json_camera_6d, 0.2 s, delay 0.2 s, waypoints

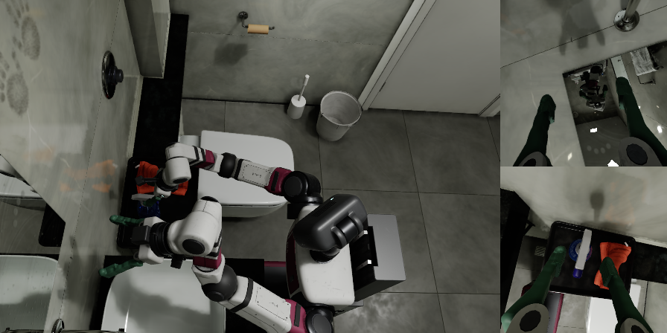R -331 88 1384, -57 35 74, 5 -89 46, 58. L -290 167 878, -91 17 38, -3 88 -48, 100. Camera 1811, 10 -44 -89
{"right": {"position": [-0.331, 0.088, 1.384], "rotation": [-0.819, -0.295, -0.492, 0.046, -0.889, 0.456], "gripper": 0.058}, "left": {"position": [-0.290, 0.167, 0.878], "rotation": [0.413, 0.447, 0.793, -0.034, 0.878, -0.477], "gripper": 0.100}}

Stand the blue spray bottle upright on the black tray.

{"right": {"position": [-0.307, 0.076, 1.362], "rotation": [-0.800, -0.304, -0.517, 0.015, -0.872, 0.490], "gripper": 0.060}, "left": {"position": [-0.290, 0.167, 0.879], "rotation": [0.413, 0.448, 0.793, -0.035, 0.878, -0.478], "gripper": 0.100}}
